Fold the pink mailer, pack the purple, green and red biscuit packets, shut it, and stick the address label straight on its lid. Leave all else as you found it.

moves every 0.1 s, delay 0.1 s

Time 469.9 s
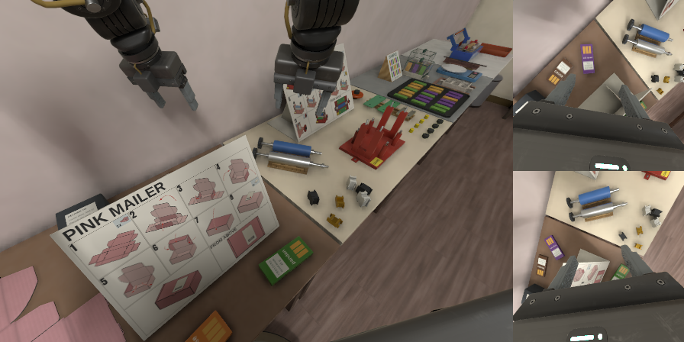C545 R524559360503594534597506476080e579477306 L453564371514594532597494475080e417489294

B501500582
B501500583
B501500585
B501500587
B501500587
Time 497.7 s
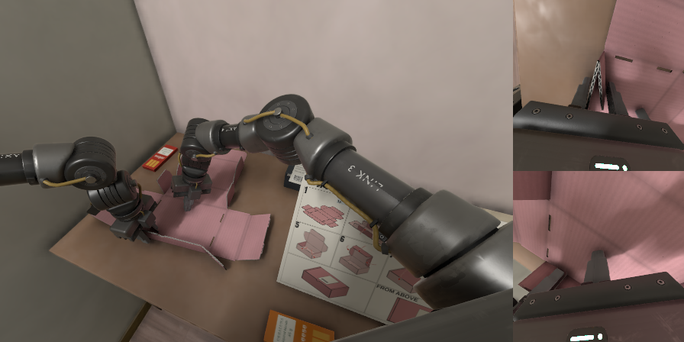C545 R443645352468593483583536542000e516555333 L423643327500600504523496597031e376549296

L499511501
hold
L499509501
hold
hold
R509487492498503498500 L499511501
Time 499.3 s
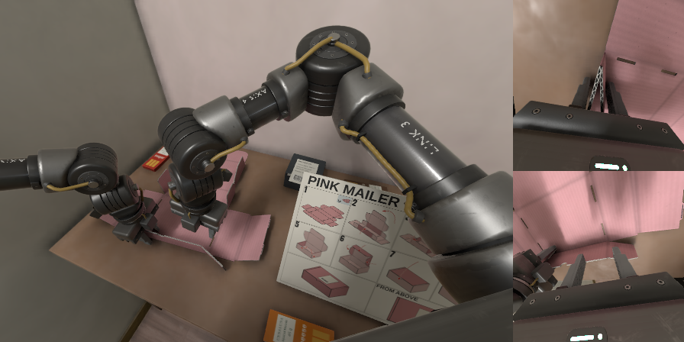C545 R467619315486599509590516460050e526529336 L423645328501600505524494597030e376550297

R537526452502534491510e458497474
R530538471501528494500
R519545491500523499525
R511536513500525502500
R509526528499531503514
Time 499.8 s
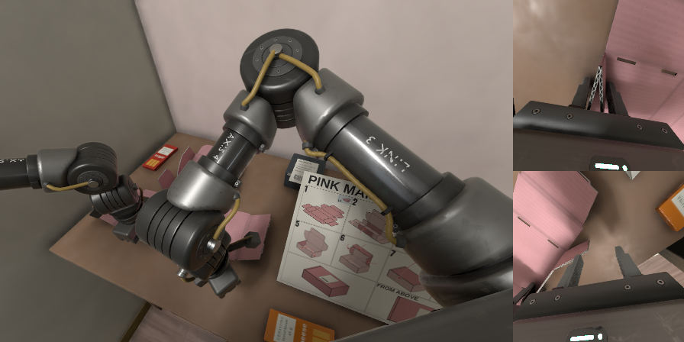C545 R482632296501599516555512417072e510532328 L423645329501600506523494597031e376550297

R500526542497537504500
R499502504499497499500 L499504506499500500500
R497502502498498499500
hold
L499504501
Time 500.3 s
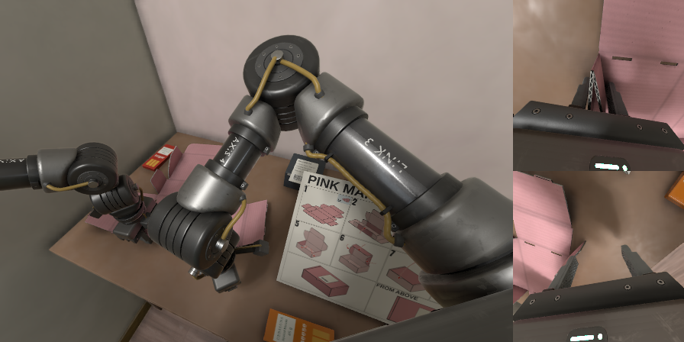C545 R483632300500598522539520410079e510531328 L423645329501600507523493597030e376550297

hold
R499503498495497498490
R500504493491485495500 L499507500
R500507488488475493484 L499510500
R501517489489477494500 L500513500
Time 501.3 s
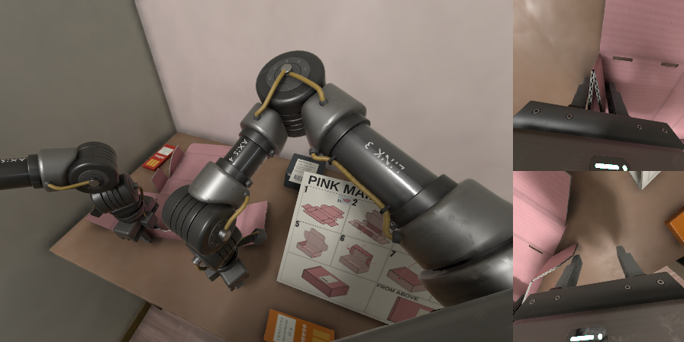C545 R485638301503599510561506421064e517537333 L423645329501600507523493597030e376550297

R501503529500516502500e520499510
R491505531499522503506e514502507
R463506541498538508500
R440503548497548511496
R437497535496538508500
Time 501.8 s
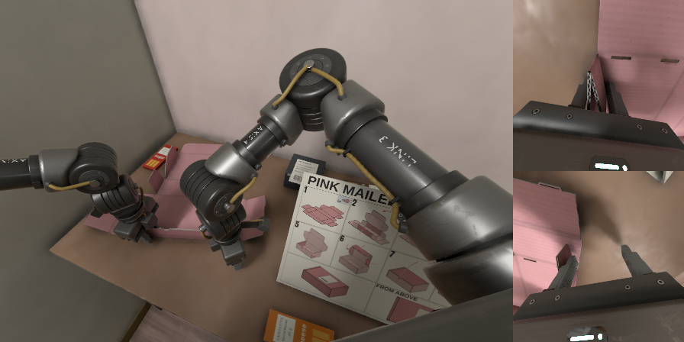C545 R482640316500599510529510405079e525539337 L423646329501600507523494597031e376550297

R448493516495521503480
R462495503495508500500
R474499500495502499500
R486501501
hold
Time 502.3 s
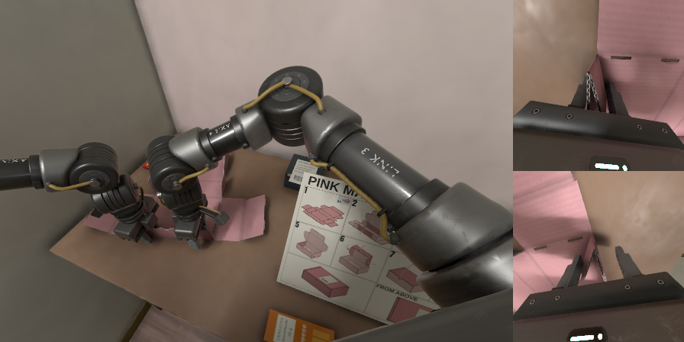C545 R459638324498600502491502400059e514543332 L423646329501600506522494597031e376550297

hold
hold
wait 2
R498503503
hold
hold
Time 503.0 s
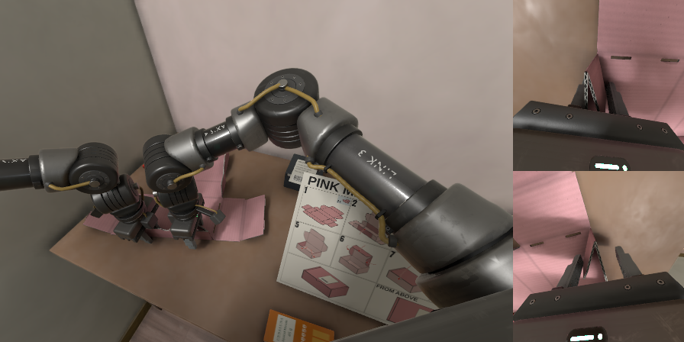C545 R458638325497600502492502400059e514544332 L423646329501600506522494597031e376550297

hold
R497509506499497499477
R496517509498494498471 L500515499
R495520508498495498500 L500510499
R496519505e493508496 L500503499499501500509
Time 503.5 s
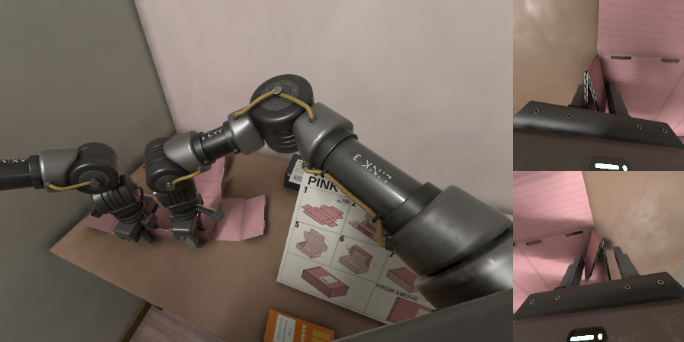C545 R457643326499600500497500400040e512547331 L423646329501600506523494597031e376550297

R498518503e496510498 L500495501
R500517501e497510499 L500484504500500500514
R500514500 L500466506
L499454507500502500500e501464497
R500514500 L497450516499510500500e506454498
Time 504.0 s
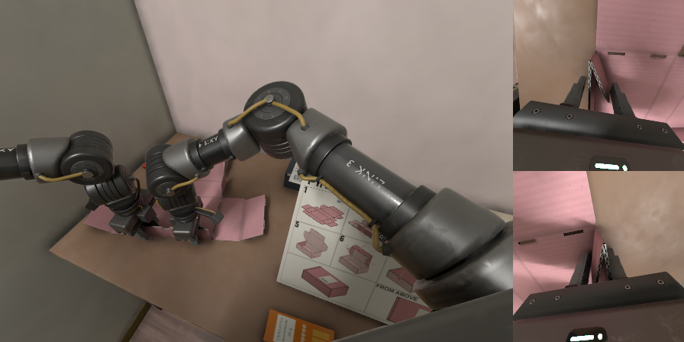C545 R456645328499600502497502400031e510548330 L423636330501600507523493597045e376546297

L494454529499520501500e513454501
L490470545499534502500
L486489557498546502500
L485501562498551502500
L486503562499550502500
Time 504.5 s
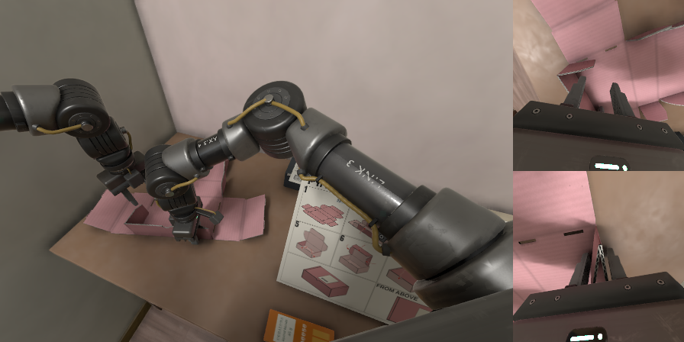C545 R456645328499600503497503400030e510548330 L419620349501600504568496573045e383529299

L486503560499550502500
L485504560499549502500
L487514553500542502500
L491531541500529502500e552545523
L495540525500516502500e538549515
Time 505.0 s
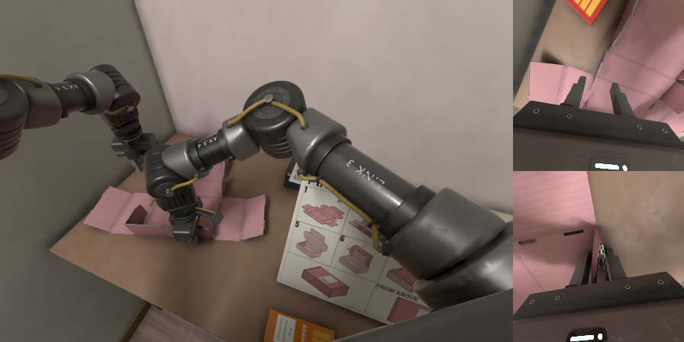C545 R456645327499600503497503400030e510547330 L413623375500600501600500503045e408533312

L498540512500507501460e521539507
L498528505501502500460e505523502
L499515501501500500460e498510499
L498505502500499500467e499501501
hold
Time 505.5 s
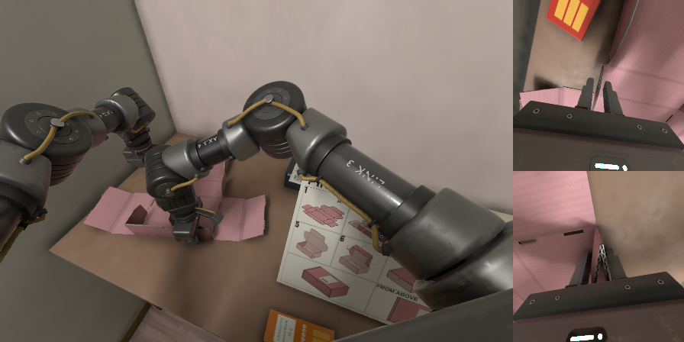C545 R456645328500600503497503400031e510548330 L413635380500600502600501494011e419550316

hold
hold
L497503502500500501500
hold
L498503502
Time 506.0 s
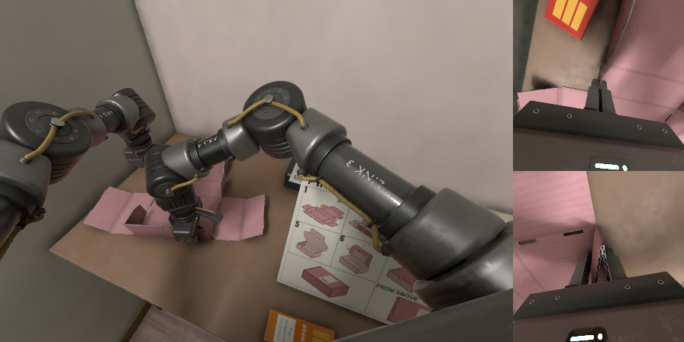C545 R456645328499600503497503400031e510548330 L413635380500600502600500494002e419549316

hold
L499503501501500500500
L500502501503500500500e485496497
L499502498507499500500e463492491
L499499496512500499500
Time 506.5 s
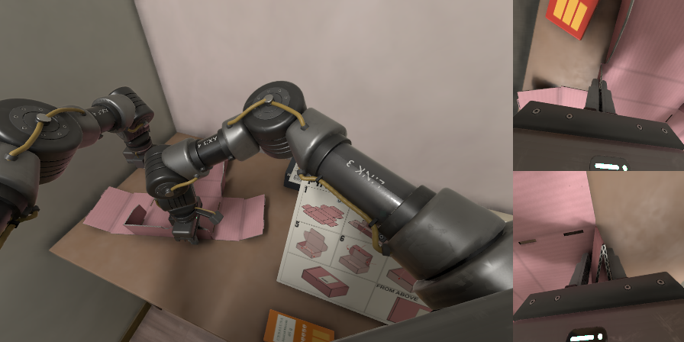C545 R456645328499600503497503400031e510547330 L413635379499600505600501494002e416548316

L498497494517500498500
L498495493519500498500
L499496492520500498500e442501469
R501514500497500500500 L499496491521501498500e448504468
L499497490523501497500
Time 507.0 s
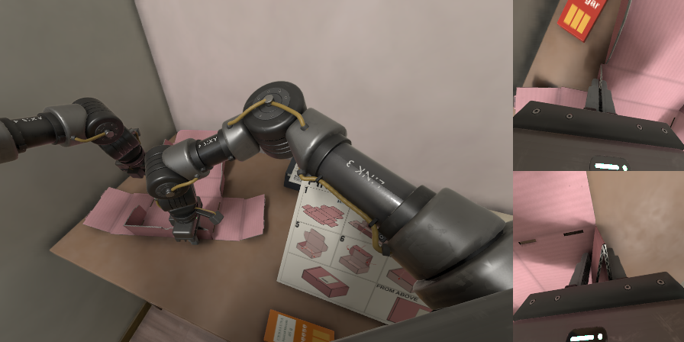C545 R456646327499600503498503400031e510548330 L413632376500594535600502495002e388543304

L499499488523501497500
L499501486521501497500
L500504484517500498500
L500507482
L500510480496501499500
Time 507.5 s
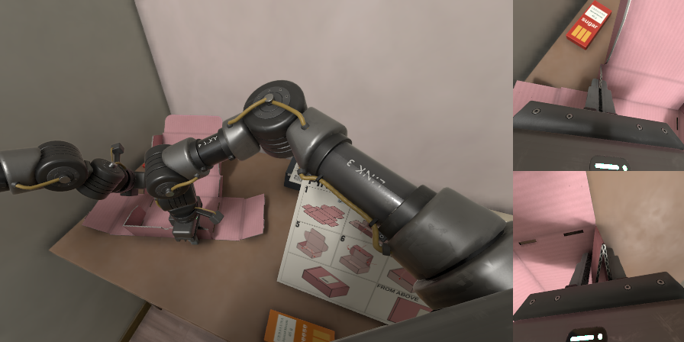C545 R456645327499600503498503400030e511547330 L412629369502574567600502496002e367549288

L501514478488502499500
L503517476485503500500
L503520476485503500500
L503521478486503500500
L503519483488503499500
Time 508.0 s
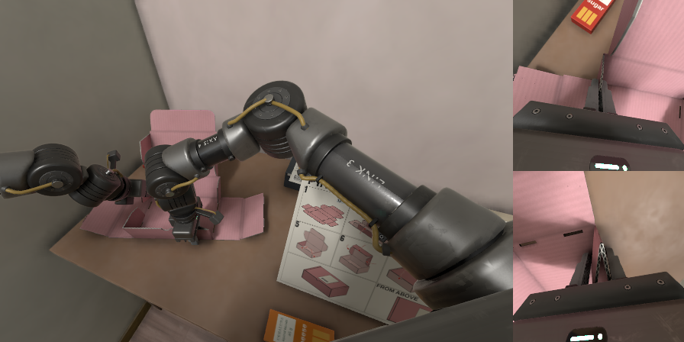C545 R456645327499600502498502400030e510547330 L411632361500581559600502497003e365548287

hold
hold
L503511498495503500500
hold
L502511497495503500500
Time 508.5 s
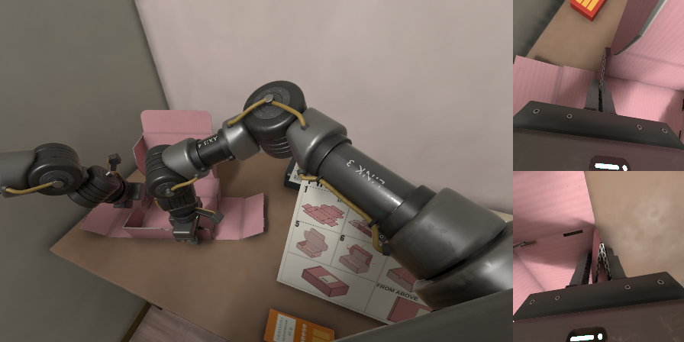C545 R456645327499600502498502400030e510548330 L411634358501584555600501497002e366548287

L502515495492503499500
L501519492489503499500
L501522490487502500500
L501523490487502500500
L500523490487502500500
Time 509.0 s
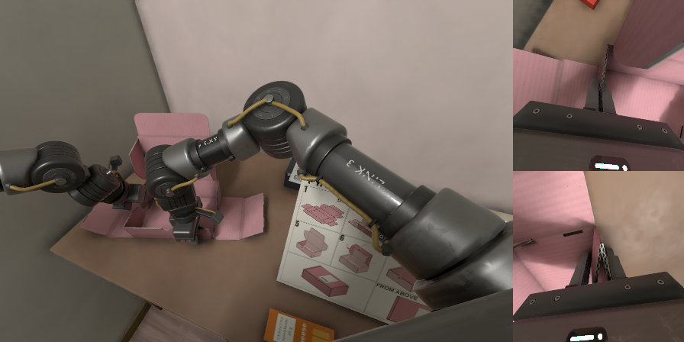C545 R456645328499600502498502400030e510548331 L411636356501588548600501496003e367547288

R501514502497500500500 L500521491487502500500
R503514505497498500500 L500518493490499500500
R506514509497495500500 L501515495493496500500
R511514514498491500500 L502513494495492500500e509499508
R514514519498487499500 L502511493495488500500e511499511
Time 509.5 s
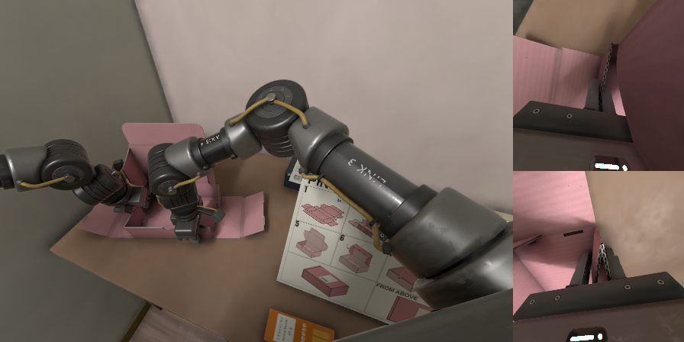C545 R457645329499600502502502400029e511547331 L411640353500592539600500500003e369548291

R516514522498483499500 L504509491496485500500
R517514526498481499500 L505509490496483500500
R517514527498481499500 L506508490496482499500
R517514527498482499500 L507507490497482499500
R515515526498483499500e511511507 L508507491497483499500
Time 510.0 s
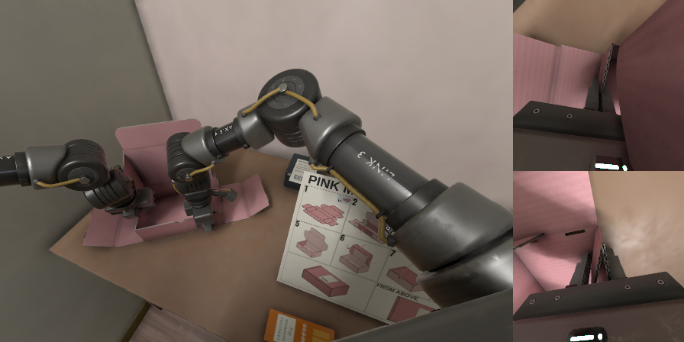C545 R464645339499600501531502405030e517544334 L413640348490593536596500528002e374547295

R513515522498485499500e510513507 L508507493498485499500
R510514517498489499500e506511504 L506507495498489500500
R508514513498493499500e502508501 L505507497498493500500
R505514508498496499500
R504514505 L501507499498499499500
